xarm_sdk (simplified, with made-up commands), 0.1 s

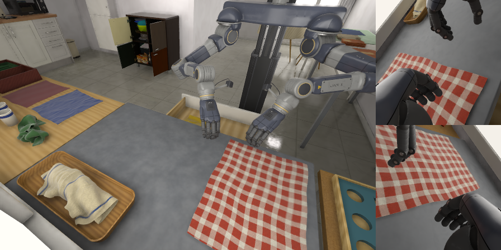R 545 -86 878, -1 0 -100, 79 62 -1, 54, tips 15 12 124, 21 81 125, 4 81 125, -13 82 122, -27 84 109. L 496 92 877, -1 0 -100, -83 56 1, 54, tips 15 -12 124, 21 -81 126, 4 -81 125, -12 -82 122, -27 -84 109. Base. Camera 1081 73 1364, -69 -35 -64, -46 89 1
right.set_servo_cartesian([544.9, -85.9, 878.3, -179.4, -0.3, 128.2])
right.set_gripper_position(476)
right.move_thumb(15.2, 12.4, 124.2)
right.move_index(20.6, 81.1, 125.0)
right.move_middle(3.8, 81.1, 125.0)
right.move_ring(-12.5, 81.7, 121.8)
right.move_little(-27.2, 84.3, 109.4)
left.set_servo_cartesian([496.0, 92.1, 877.2, 179.7, -0.4, -123.9])
left.set_gripper_position(482)
left.move_thumb(14.7, -11.9, 124.4)
left.move_index(21.0, -81.4, 125.6)
left.move_middle(3.9, -81.3, 125.3)
left.move_ring(-12.4, -82.0, 121.5)
left.move_little(-27.3, -83.9, 109.3)
base.move(0.0, 0.0, 0.0)

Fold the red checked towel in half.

right.set_servo_cartesian([576.8, -62.8, 875.5, -180.0, 0.0, 120.2])
right.set_gripper_position(479)
right.move_thumb(15.2, 11.6, 124.1)
right.move_index(20.5, 81.2, 125.0)
right.move_middle(4.1, 80.7, 124.8)
right.move_ring(-13.1, 81.1, 122.4)
right.move_little(-27.9, 83.9, 109.4)
left.set_servo_cartesian([536.8, 130.0, 874.5, 179.7, 0.0, -116.9])
left.set_gripper_position(481)
left.move_thumb(14.7, -12.0, 124.4)
left.move_index(21.1, -81.6, 125.9)
left.move_middle(3.9, -81.3, 125.5)
left.move_ring(-12.7, -81.4, 121.7)
left.move_little(-27.8, -83.1, 109.4)
base.move(0.1, 0.0, 0.0)
